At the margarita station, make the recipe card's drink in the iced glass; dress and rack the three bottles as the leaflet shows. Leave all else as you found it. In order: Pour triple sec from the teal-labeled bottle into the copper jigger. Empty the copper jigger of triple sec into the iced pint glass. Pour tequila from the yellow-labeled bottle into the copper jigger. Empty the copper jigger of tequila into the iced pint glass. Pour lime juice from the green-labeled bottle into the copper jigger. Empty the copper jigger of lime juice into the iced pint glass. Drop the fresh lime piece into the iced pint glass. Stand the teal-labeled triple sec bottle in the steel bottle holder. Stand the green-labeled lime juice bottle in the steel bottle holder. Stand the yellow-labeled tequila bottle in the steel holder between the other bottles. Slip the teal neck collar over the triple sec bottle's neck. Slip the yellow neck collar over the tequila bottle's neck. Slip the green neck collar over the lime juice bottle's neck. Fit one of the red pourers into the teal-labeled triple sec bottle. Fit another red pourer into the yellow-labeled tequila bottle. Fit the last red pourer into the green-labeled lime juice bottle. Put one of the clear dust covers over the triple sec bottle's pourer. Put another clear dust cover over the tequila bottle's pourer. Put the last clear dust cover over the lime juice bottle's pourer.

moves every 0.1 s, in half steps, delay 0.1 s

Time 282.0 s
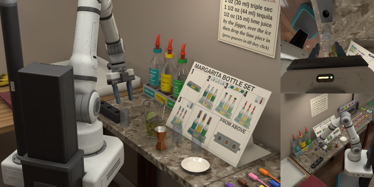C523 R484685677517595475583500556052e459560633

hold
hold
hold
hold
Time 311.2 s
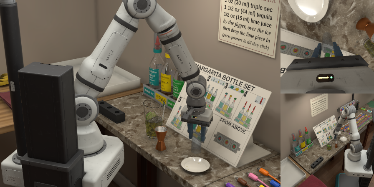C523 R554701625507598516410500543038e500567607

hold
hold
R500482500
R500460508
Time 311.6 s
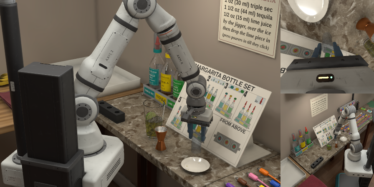C523 R554701625507598516410500543038e500567607

R501438533500504502500
R499426560501508506500
R500416580501510506500
R500410588501510506500
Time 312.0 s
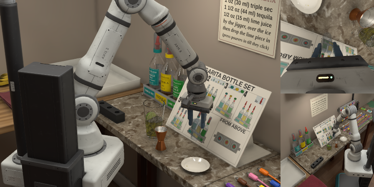C523 R554688633506599516412498547038e492563608

R498408593501510506500
R498410593500512508500
R496412593499512506500
R496410591499512504500
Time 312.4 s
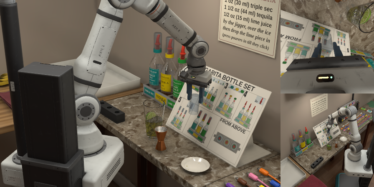C523 R554670652503599515416494554038e483560611

R496410591499512504500
R496410591499514504500
R496412591498514502500
R496412589498514500500
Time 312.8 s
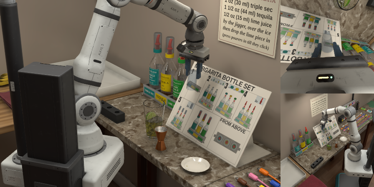C523 R553654668502599513421493561038e480559616

R496412591500514498500
R496414593500516498500
R495416595501516496500
R493420598501516496500
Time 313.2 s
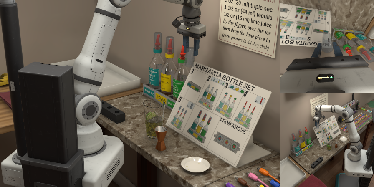C523 R552633689505599511429495570038e480561622

R493430604501518494500
R494442608501518494500
R494460608501518494500
R493476598501516494500
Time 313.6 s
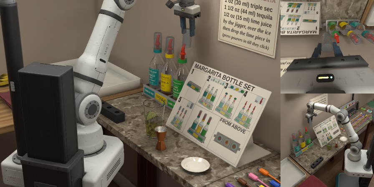C523 R551620710511599511438498578038e483566633

R495502569501512496500
R498526537
R500542510
R498548500500500500500
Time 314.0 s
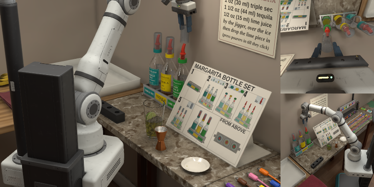C523 R550621723514599510444500583038e486572644

R497546497
R498538498
R500522498
hold
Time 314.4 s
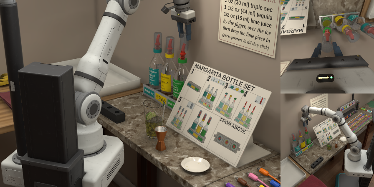C523 R550630722514599510444500583038e485572644

hold
R500498498
hold
hold
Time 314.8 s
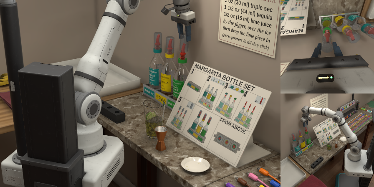C523 R550630722514599510444500583038e485572644

hold
hold
hold
R494508499
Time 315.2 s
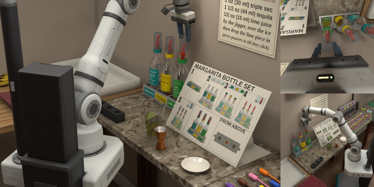C523 R550630722514599510444500583038e485572643

R490520500
R492530500
R498534500
R500532498
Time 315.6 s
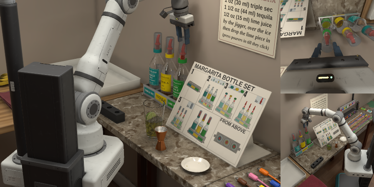C523 R549635722514599510444500583038e485571643

R500524500
R498512498
R500504500
hold
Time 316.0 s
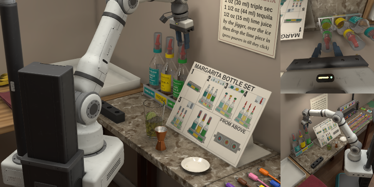C523 R548639722514599510444500583038e485572643

hold
hold
R500500500500500500514
hold
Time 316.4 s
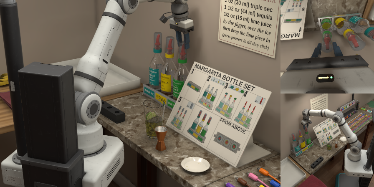C523 R549639722514599510444500583038e485572643

hold
hold
hold
hold
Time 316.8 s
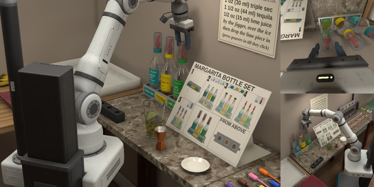C523 R549639722514599510444500583052e485572644

hold
hold
hold
hold
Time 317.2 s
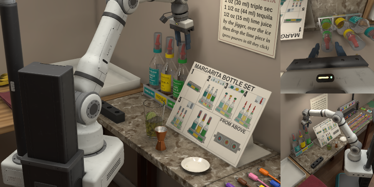C523 R549639722514599510444500583052e485572644

R500482500
R498466498500500498540
R489448498502500498540
R473444498501500496540
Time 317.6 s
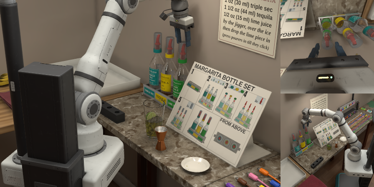C523 R548635722515598510444500583052e484571643

R442458497502502491540
R412478493505502487539
R393490487507502484500
R386492487511502483500
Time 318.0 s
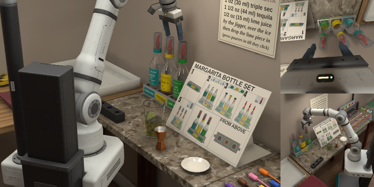C523 R535628721522597512445502583084e476565638

R386494487511500483500
R386492487513500483500
R395492487513498485500
R407494488511498487500
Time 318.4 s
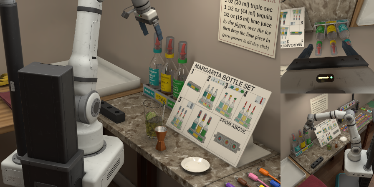C523 R515627719532593519445502584100e461557624

R432498491508498492500
R456498496507498494500
R479500497
hold
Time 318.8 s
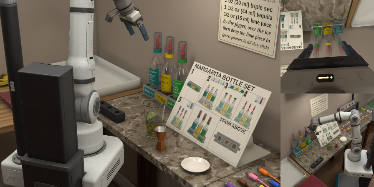C523 R500626717539588527444500583100e454554615

R500500500
hold
hold
hold
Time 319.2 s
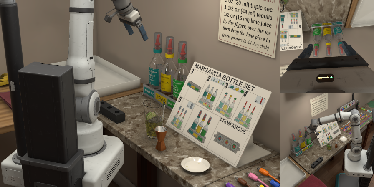C523 R499626717539588527444500583100e454554614

hold
hold
hold
hold
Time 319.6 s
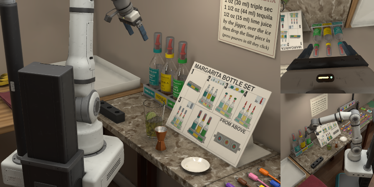C523 R499626717539588526444500583100e454554614

hold
hold
hold
hold
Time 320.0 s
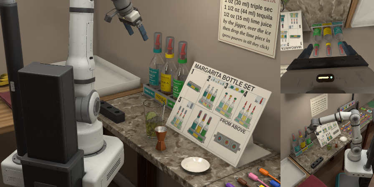C523 R499626717539588526444500583100e454554614

hold
hold
hold
hold
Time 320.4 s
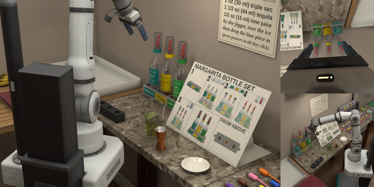C523 R499626717539588526444500583100e454554614

hold
hold
hold
hold
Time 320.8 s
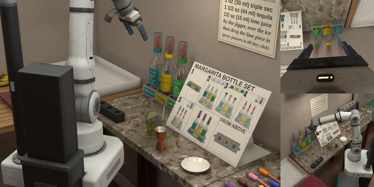C523 R499626717539588526444500583100e454554614

hold
hold
hold
hold
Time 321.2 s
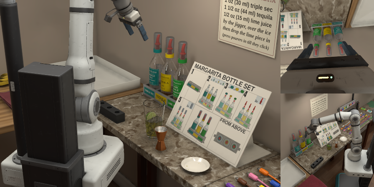C523 R499626717539588526444500583100e454554614

hold
hold
hold
hold
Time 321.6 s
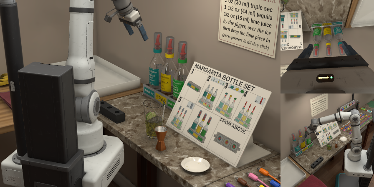C523 R499626717539588526444500583100e454554614

hold
hold
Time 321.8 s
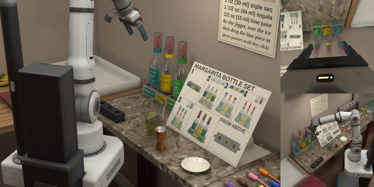C523 R499626717539588526444500583100e454554614

hold
hold
hold
hold
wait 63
done
